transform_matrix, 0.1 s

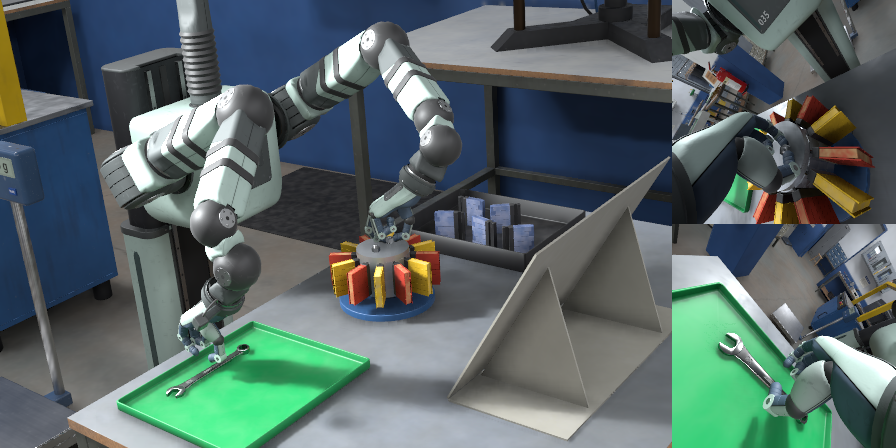R 355 -367 30, 1 1 -100, -100 4 -1, 15, tips 14 20 91, 14 59 91, 6 37 62, -8 34 55. L 460 5 102, 0 0 -100, 81 59 0, 2, tips 14 -29 89, 16 -50 92, 6 -38 53, -9 -36 47. Base. Camera 1416 -1276 784, -60 71 -37, 79 61 -9
right matrix: -0.040 -0.999 0.014 0.355 -0.999 0.040 0.008 -0.367 -0.008 -0.014 -1.000 0.030; gripper: 0.015; thumb: 0.014 0.020 0.091; index: 0.014 0.059 0.091; middle: 0.006 0.037 0.062; ring: -0.008 0.034 0.055
left matrix: -0.590 0.807 0.005 0.460 0.807 0.590 -0.005 0.005 -0.007 0.001 -1.000 0.102; gripper: 0.002; thumb: 0.014 -0.029 0.089; index: 0.016 -0.050 0.092; middle: 0.006 -0.038 0.053; ring: -0.009 -0.036 0.047
base: 0.000 0.000 0.000

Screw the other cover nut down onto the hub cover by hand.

right matrix: -0.040 -0.999 0.013 0.355 -0.999 0.040 0.007 -0.366 -0.007 -0.013 -1.000 0.030
left matrix: -0.116 0.993 -0.003 0.460 0.993 0.116 0.003 0.006 0.004 -0.003 -1.000 0.102; gripper: 0.000; thumb: 0.015 -0.033 0.088; index: 0.016 -0.043 0.089; middle: 0.006 -0.038 0.052
